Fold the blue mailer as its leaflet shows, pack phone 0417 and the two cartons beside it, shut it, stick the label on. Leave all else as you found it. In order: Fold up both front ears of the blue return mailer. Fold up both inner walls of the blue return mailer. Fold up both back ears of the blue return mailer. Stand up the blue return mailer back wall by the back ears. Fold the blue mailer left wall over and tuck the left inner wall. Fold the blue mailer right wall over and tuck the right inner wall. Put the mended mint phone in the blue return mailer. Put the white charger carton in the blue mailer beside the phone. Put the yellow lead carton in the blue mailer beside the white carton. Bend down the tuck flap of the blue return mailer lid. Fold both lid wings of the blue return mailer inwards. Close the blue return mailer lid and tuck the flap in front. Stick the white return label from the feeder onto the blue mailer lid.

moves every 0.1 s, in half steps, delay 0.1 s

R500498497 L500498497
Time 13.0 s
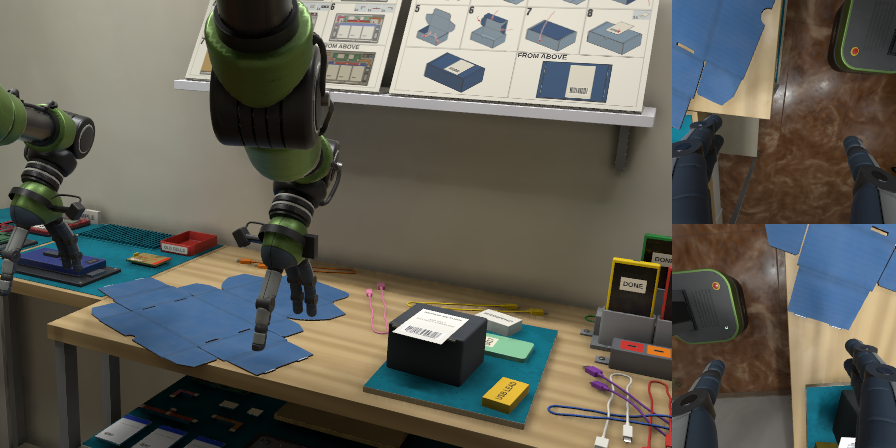C515 R483602491500600500539500592126t500425646i512574647m488574647e481518426 L382602534500600500461500408126t500575645i512426647m488426647e379518469

hold
hold
hold
L502496496
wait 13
R502498496503500500500t500501500i500499500m500499500 L502496499503500500500t500499500i500501500m500501500
R504500502516500497500t500509500i500491500m500491500 L504494507513498497500t500491500i500509500m500509500
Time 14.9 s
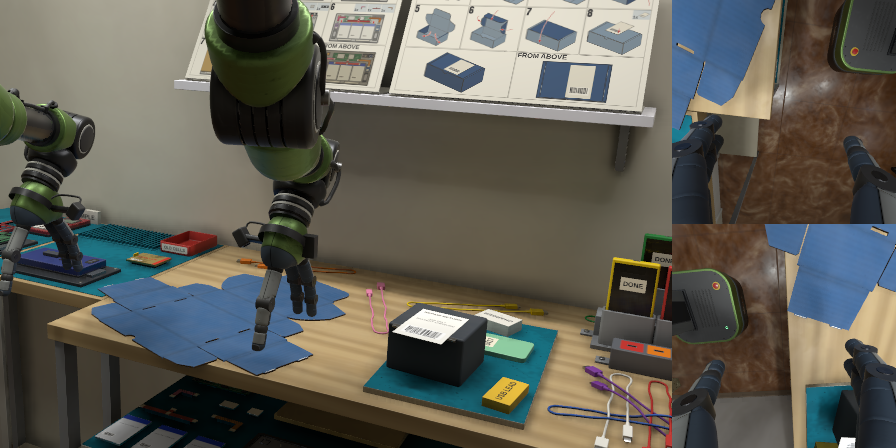C515 R483602491500600500539500592126t500425646i512574647m488574647e481517426 L382602534500600500461500408126t500575645i512426647m488426647e379518469

R506502508529498494500t500512500i500488500m500488500 L508492516526494494500t500488500i500512500m500512500
R506496508539498494500t500511500i500489500m500489500 L512486521536492494500t500489500i500511500m500511500
R507486505543496493500t500510499i500490499m500490499 L514476520541490493500t500489500i500511500m500511500
R506474498546498493500t500511500i500489500m500489500 L514468514541490493500t500489500i500511500m500511500
R508464491545498492500t500511500i500489500m500489500 L516460510541492490500t500489500i500511500m500511500
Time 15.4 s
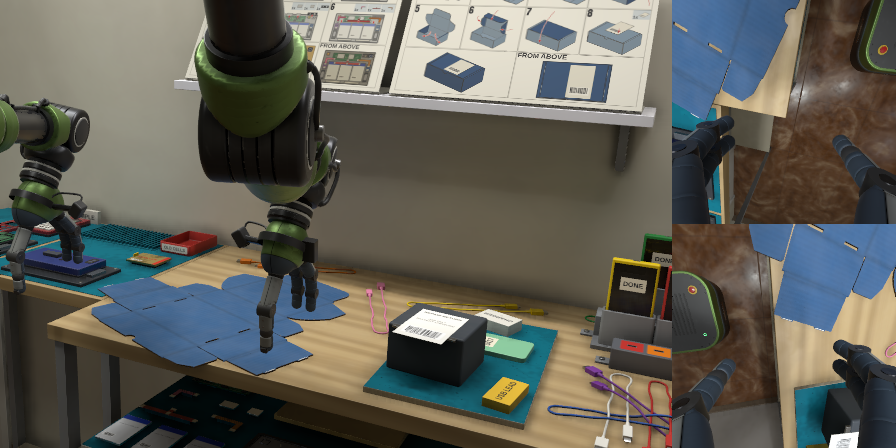C515 R484601494503598519538481591104t500439646i512560647m488560647e480526414 L383600538503598517465517408105t500562646i512440647m488440647e378524460

R512452483545498492500t500512500i500488500m500488500 L531452503540494488500t500489500i500511500m500511500
R518440478545498489500t500505500i500499500m500499500 L549444496538496487500t500492499i500506499m500506499
R523430468545498489500t500509500i500494500m500494500 L573438485539498484500t500492500i500506500m500506500
R528424464542500489500t500502500i500497500m500497500 L589436476536502484500t500498500i500502500m500502500
R530442470528500490500t500504499 L598452471524506485500t500493500i500506500m500506500
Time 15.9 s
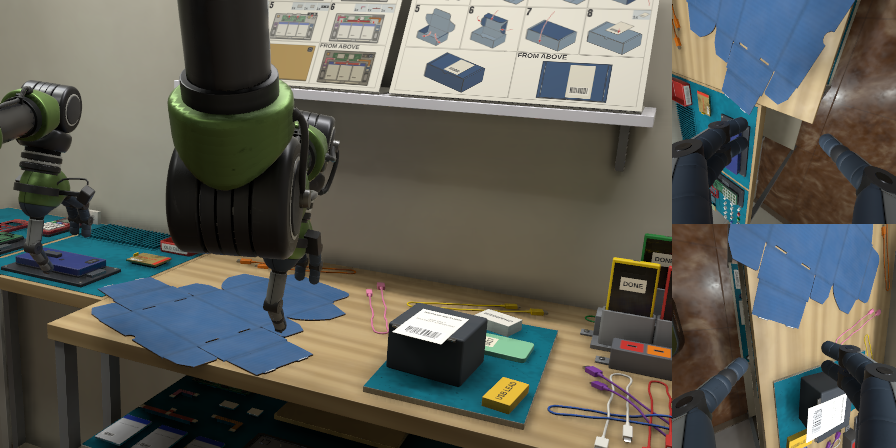C515 R487591492509586550534451580079t500452646i512548647m488548647e477537392 L391590540510589544471545416076t500547645i512453646m488453646e378533444

R530468480515502493500t500505500i500497500m500497500 L599474473511508488500t500482498i500514499m500514499
R531490493505502493500t500518497i500488499m500488499 L596492476502510490500t500495500i500504500m500504500
R532500497t500504500i500496500m500496500 L593500475498512491500t500504499i500498499m500498499
R529500497499502496500t500495499i500501499m500501499 L592500471498512491500
R528498493499502496500t500490500 L590498465499512493500
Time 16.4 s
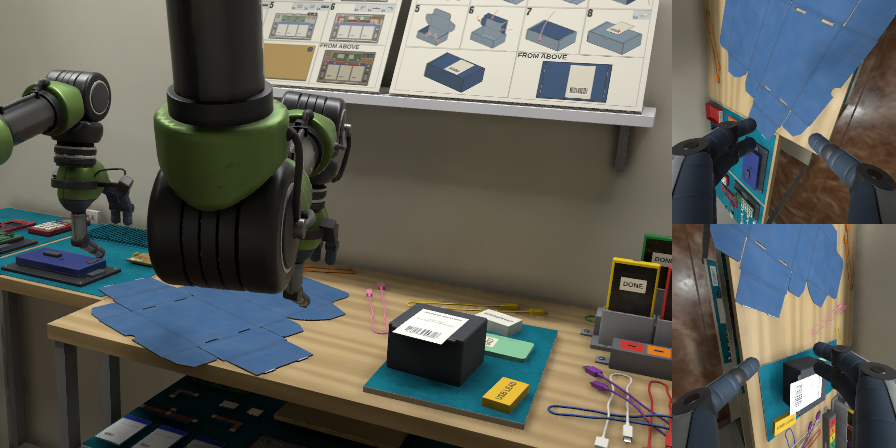C515 R494584488514579560531439573055t500466644i512538646m488538646e477539383 L412584535520583552471556422060t500538645i512461646m488461646e381536437

R528498490 L591496459498512494500
R528498490500502497500i500501499m500501499 L584496460498512494500
R521498494500502497500 L560498472t500501500
L531500485
hold
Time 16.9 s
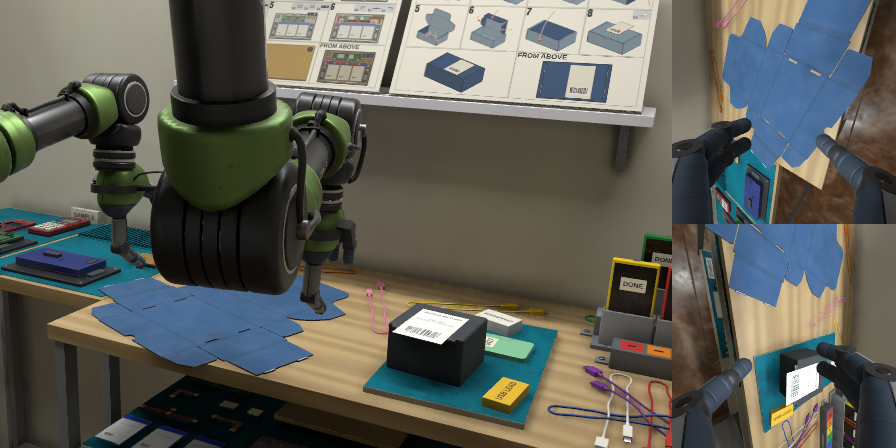C515 R500584487517579559531439573069t500456644i512543645m488543645e478539382 L430584528527583549468556424069t500544644i512457645m488457645e385536435

hold
hold
hold
hold
hold
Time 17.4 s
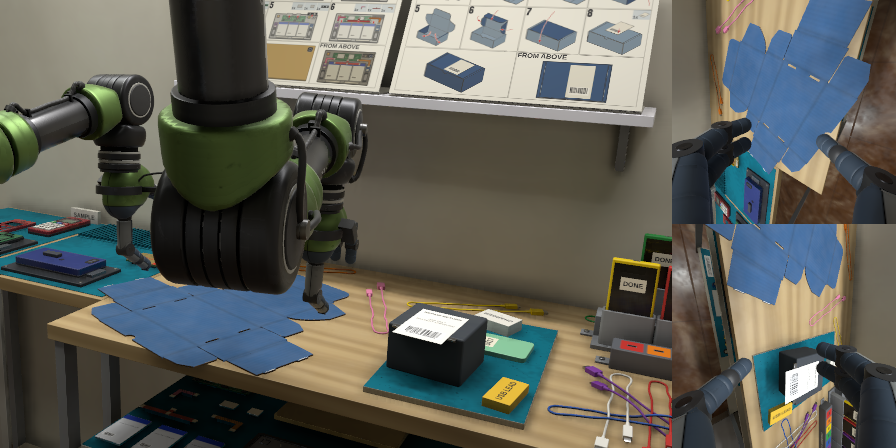C515 R500584487517579559531438573069t500456644i512543645m488543645e478539382 L431584527528583549467556424070t500544644i512457645m488457645e385536435

R499498496 L499496496
hold
R499498496
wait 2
B502502499
B507508496
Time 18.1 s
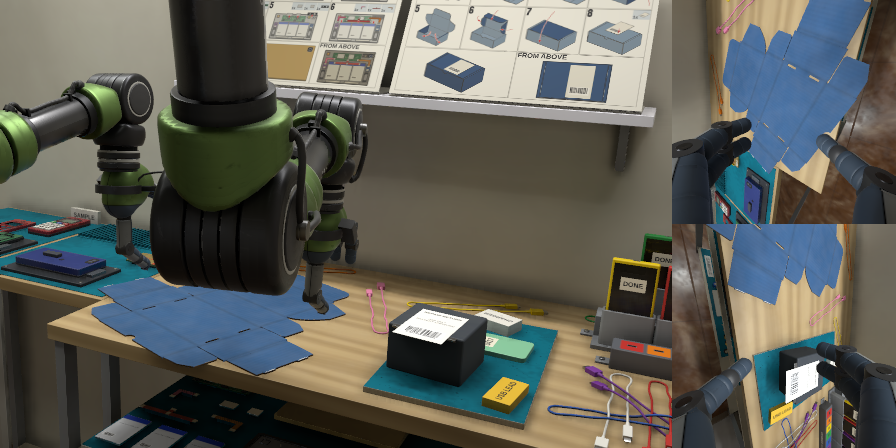C515 R500583487517579559531438573069t500456644i512543645m488543645e478539382 L431584527528583549467556424070t500544644i512457645m488457645e385536435

B514517492
B522526487
L494504508499500498500 B529534483
B535541480
B540546477
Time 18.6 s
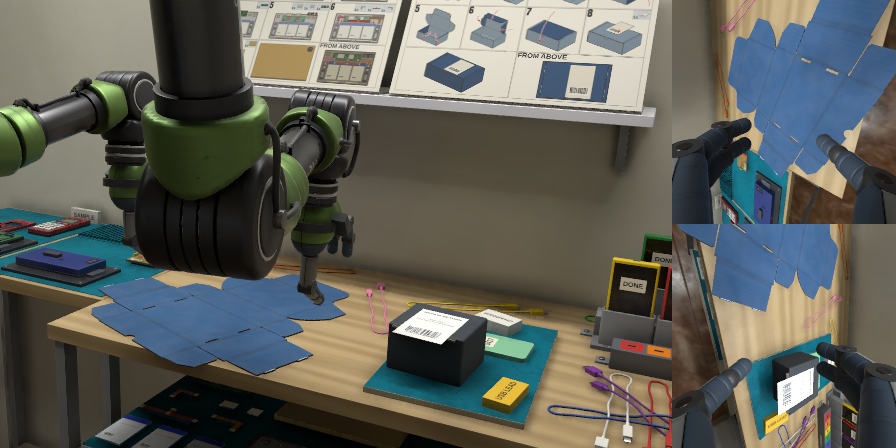C515 R498583497520579559534438571069t500456644i512543645m488543645e472539392 L431584540530583548464556425070t500544644i512457645m488457645e382536448

B543549475
B544551475
B544551475
B543549475
B540545477
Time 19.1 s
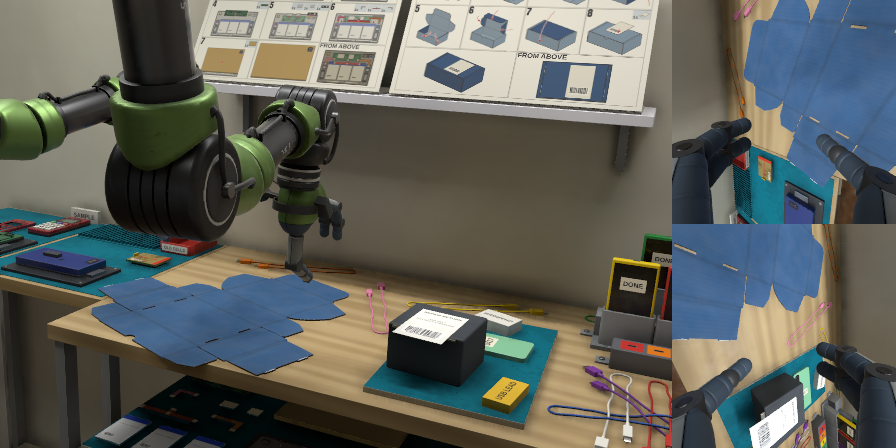C515 R495583521525579556540438568069t500456644i512543645m488543645e460539418 L432584570535583545458556429070t500544644i512457645m488457645e374536482

B535541480
B529535483
B523527486
B516519490
B508510495
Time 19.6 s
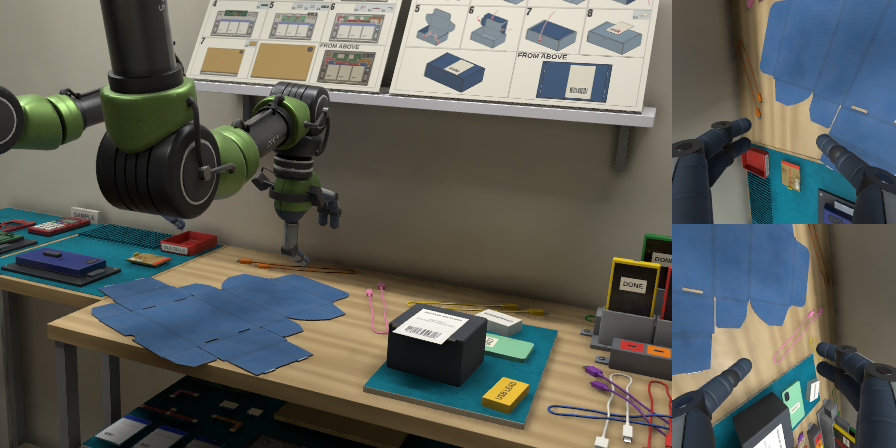C515 R494584538529579555544439565069t500456644i512543645m488543645e452539438 L434584592537583542453556432070t500544644i512457645m488457645e371536508

hold
hold
R501500494 L501498494 B500500500
R500510500e502510506 L500510500e502510506
R498526504e502524506 L498528504e504524505
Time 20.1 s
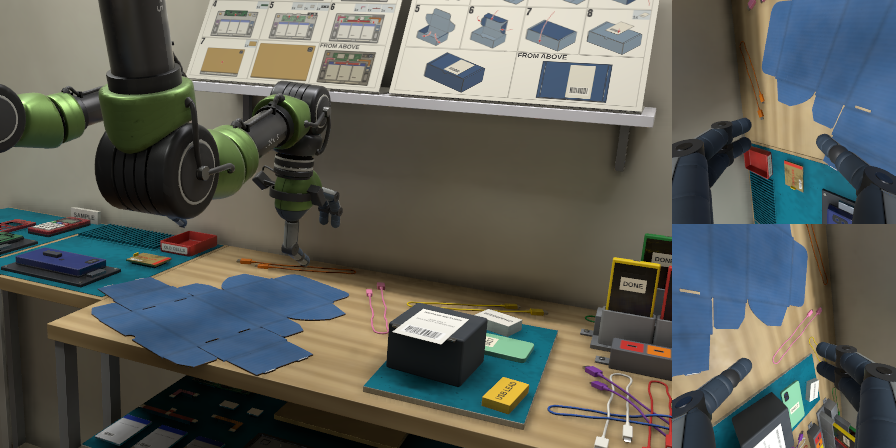C515 R494583538529578555545438565069t500456644i512543645m488543645e451539441 L435584592538582542453556432070t500544644i512457645m488457645e371536511

R498538504e503538503 L498538504e503538503
R498534501e501536502 L498534501e501536502
R499520496e501524502 L499518496e501524502
hold
L499500496
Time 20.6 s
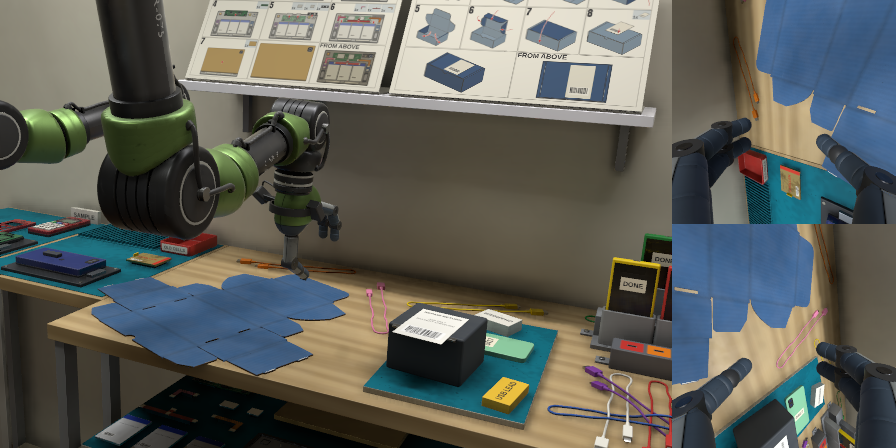C515 R494590539529579555545439565069t500456644i512543645m488543645e451545441 L435590593538583542453556432070t500544644i512457645m488457645e371542512

hold
hold
hold
hold
R498534504489500506500 L492532522494500505500
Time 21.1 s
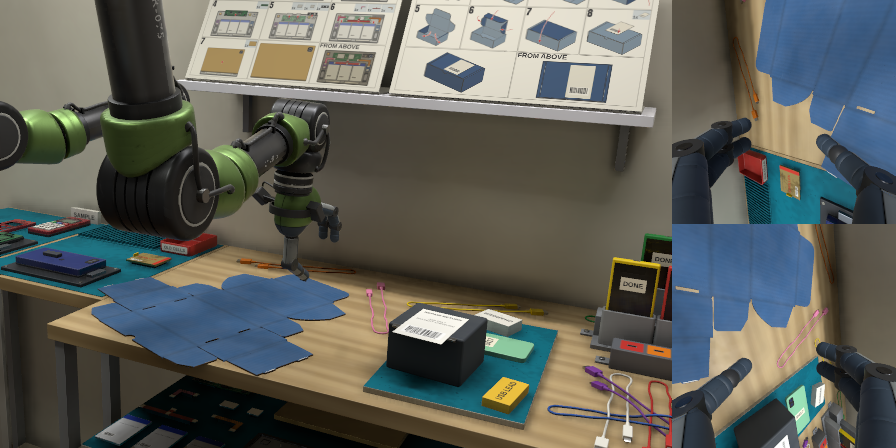C515 R494590539529579555545439565069t500456644i512543645m488543645e451545441 L435590593538583542453556432070t500544644i512457645m488457645e371542512

R496568511480500514500 L484568547486500509500
R494596515474500519500 L481594565482500512500
R494602518476500517500 L482602566483500511500
R493598511482500512500 L486596545488500507500
R493588504488500507500 L488588520494500505500
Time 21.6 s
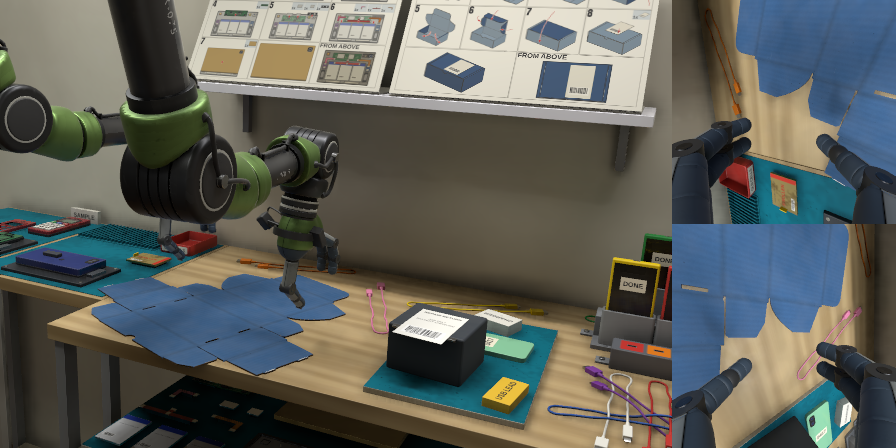C515 R493606542521588543550453572069t500456644i512543645m488543645e455543450 L432606603532588534449546427070t500544644i512457645m488457645e376537523

R492570496 L491570502497500503500
R495552494 L496552495
R496530495 L497528497
R500516497
hold
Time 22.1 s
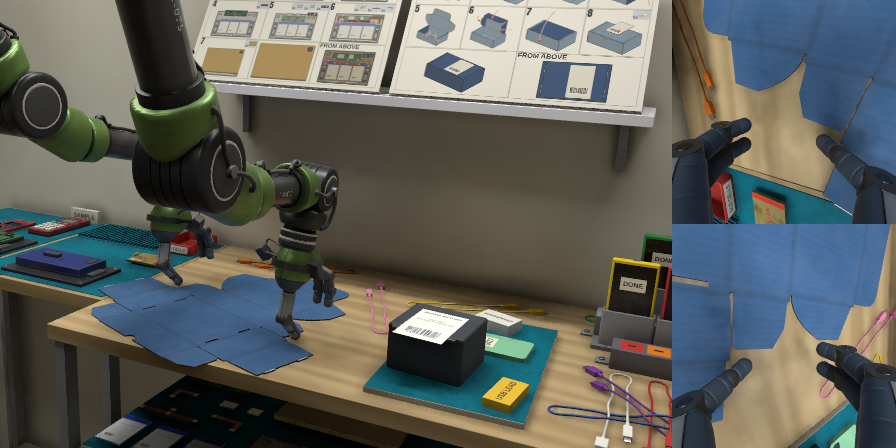C515 R492618542519590540551457574069t500457644i512543645m488543645e457541455 L431618604531590532449544426070t500544644i512457645m488457645e379533530

L500504500
R501504502t500498500
Lt500502500
R498502501t500497500 L500502497
R493502501t500497501 L501502492
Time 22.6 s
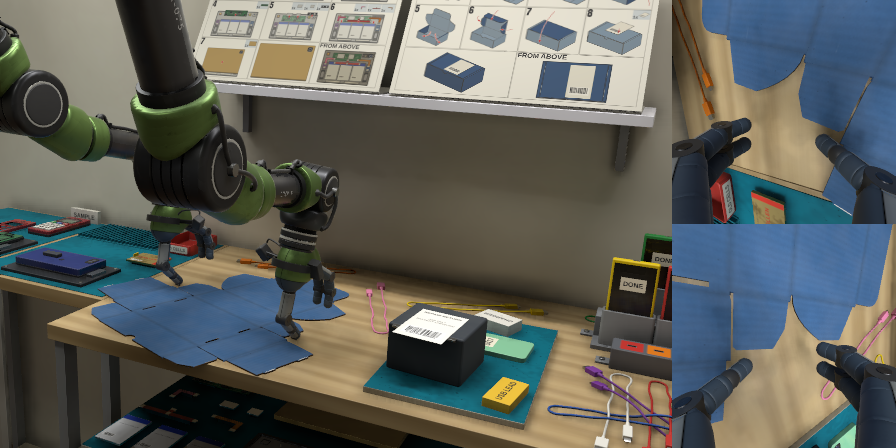C515 R492618542519590539551457574068t500457644i512543645m488543645e457541456 L431618604531590531449543426069t500543644i512457645m488457645e380532531

R490500498 L501500476t500502500
R491500492 L500500456t500503500
R503502482t500496501 L501500435
R522502469 L498500416
R538502461t500495500 L499500408t500504501
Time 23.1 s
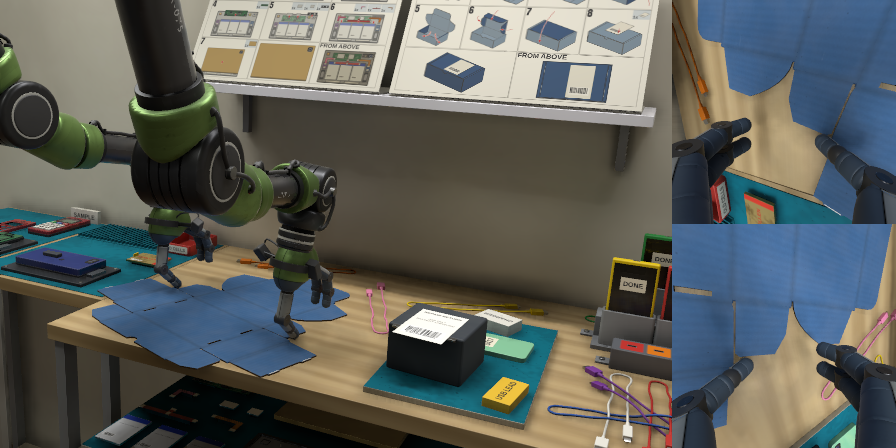C515 R491618541519590539551457574068t500458644i512543645m488543645e456541455 L431618598531590532449544426068t500542644i512457645m488457645e377536525

R545502460t500495500 L502500405t500505501
R540502467t500494500 L502500421
R529502479 L503500446
R521492488 L500492474
R520476496 L499476498
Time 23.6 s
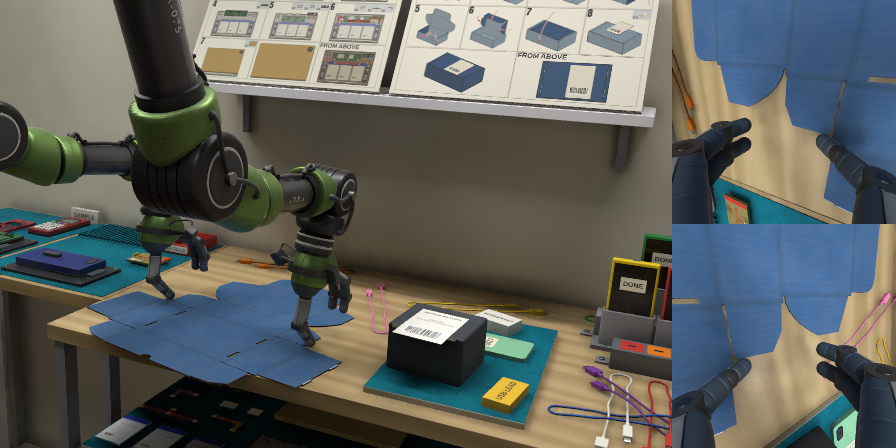C515 R499618535519590540551457574070t500456644i512543645m488543645e458542451 L431618583531590532449544426070t500544645i512457645m488457645e371542512

R519468498 L498468507
Rt500502500 Lt500499500
Rt500503500 L498486501t500498500
R500494497
Rt500502500 Lt500498500
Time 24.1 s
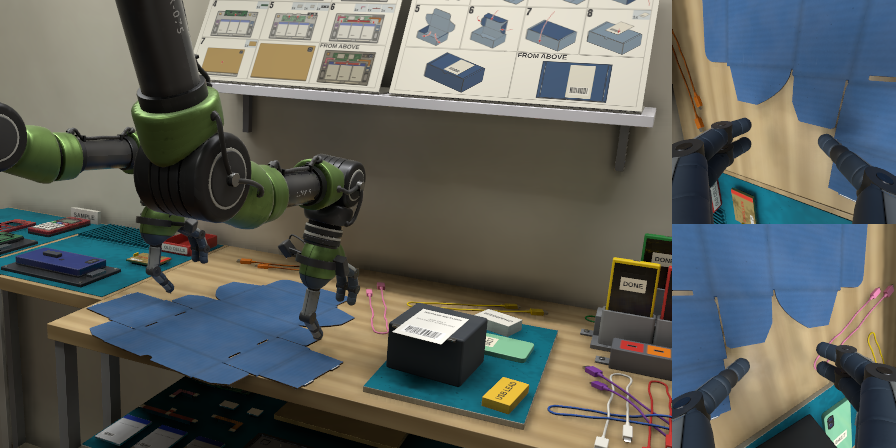C515 R502614534519590540551457574071t500454644i512543645m488543645e458542451 L431614584531590532449544426072t500546645i512457645m488457645e371542511

R500498500
hold
hold
hold
R498500501
L499500498
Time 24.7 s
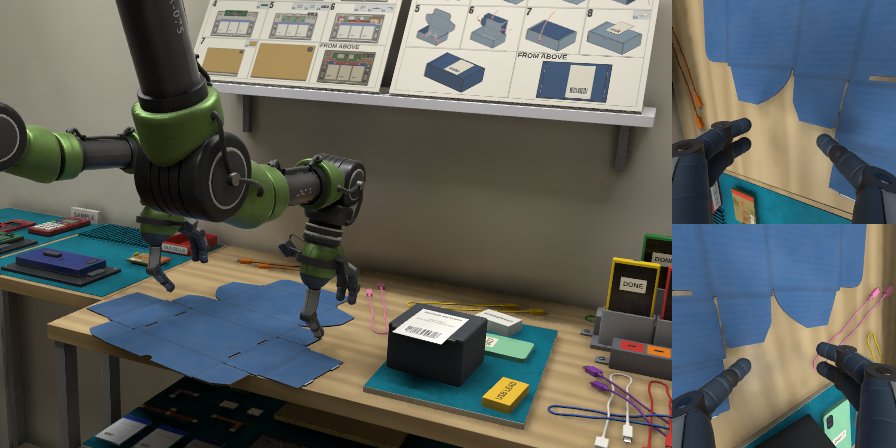C515 R502614535519590540551457574070t500455644i512543645m488543645e458542451 L431614584531590532449544426070t500544645i512457645m488457645e371542511

hold
hold
hold
R492508478502522509500t500504494i500496494m500496494 L480508485493478495500t500496495i500504495m500504495
R485518456505544516500t500512485i500488485m500488485 L463518471485456491500t500488485i500512485m500512485
R478526438506562523500t500512486 L447526458480438488500
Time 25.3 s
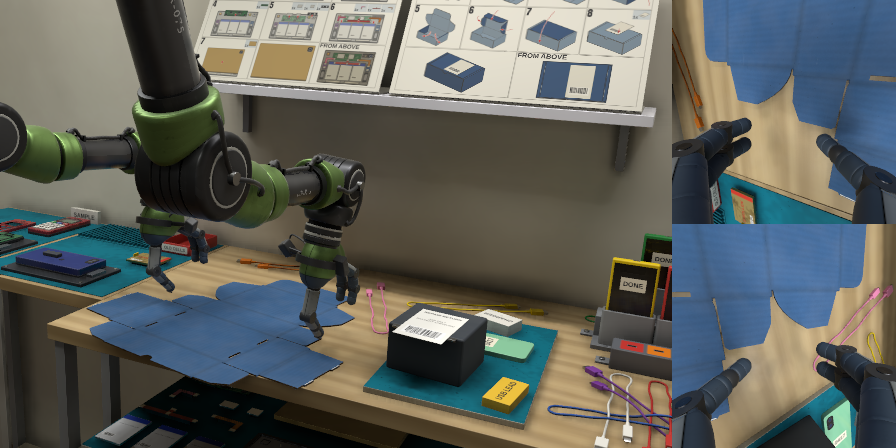C515 R502614535519590539553457573068t500457643i512541644m488541644e458542451 L431614583531590532451544425068t500543644i512458645m488458645e370542511

R474526433506566526500t500511490i500490491m500490491 L445526452479432486500t500490489i500510490m500510490
R468524433503568529500t500510496i500490497m500490497 L447524448476432486500t500490496i500509497m500509497
R464522434501566530500t500510499i500487499m500487499 L450520442473434489500t500490499i500511499m500511499
R461520434498566530500t500503499i500498499m500498499 L452518441470434491500t500493500i500505500m500505500
R460518435498564533500t500509496i500494498m500494498 L455516439470436491500t500494497i500504498m500504498
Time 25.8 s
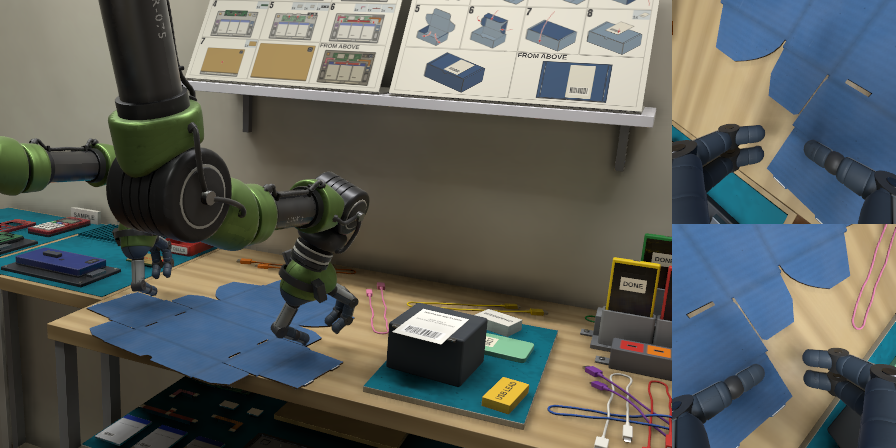C515 R496620521519592533587468538032t500474629i512524631m488524631e453545439 L420620574524592530495532405034t500526630i512475631m488475631e362545502

R454512437497564534500t500505500i500496500m500496500 L457514435467436491500t500497500i500503500m500503500
R448508437494562536500t500503501i500496501m500496501 L462508428464438491500t500495498i500504499m500504499
R443504440495562538500t500500502i500500501m500500501 L463504427462438492500t500489495i500509497m500509497
R442502442493562539500t500507497i500494498m500494498 L466502424461440493500t500499500i500501500m500501500
R437496445492560540500t500502500i500499500m500499500 L472496422458442493500t500494497i500505498m500505498
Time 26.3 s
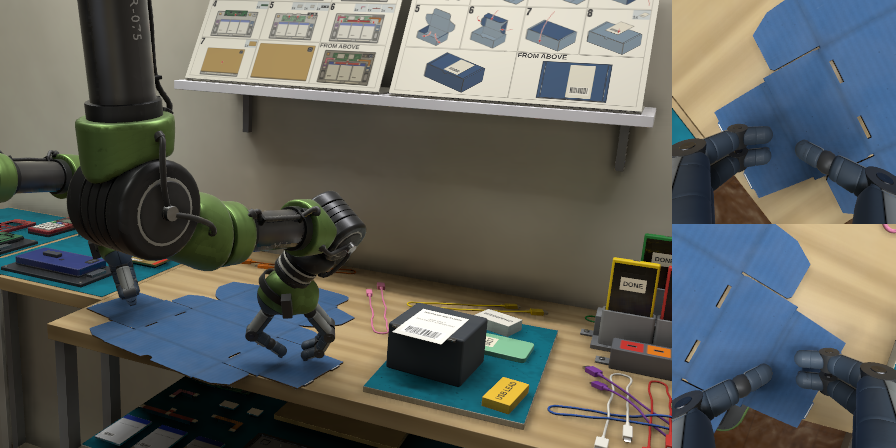C515 R486623508509597523600493494021t500480629i512518630m488518630e446547428 L411623560518597516541507409018t500517627i512482629m488482629e355547492

R435490449491558543500t500505498i500495499m500495499 L477490421455442493500t500504503i500498502m500498502
R432486452491556546500t500498502i500501501m500501501 L481486420455444493500t500497500i500503500m500503500
R435484455490552544500 L484486423458448493500t500504503i500498502m500498502
R452488467493536532500 L490490444469464494500
L493494469t500503502
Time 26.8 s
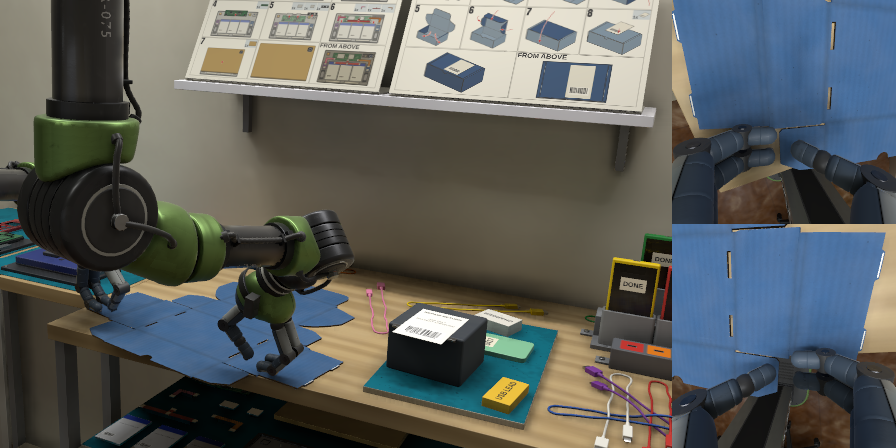C515 R474621498489598518588518456014t500484628i512515630m488515630e438547419 L406621545520598495572482433013t500515627i512485629m488485629e350547481

R491498495499506506500
hold
hold
L499500498500500500500
L499498498
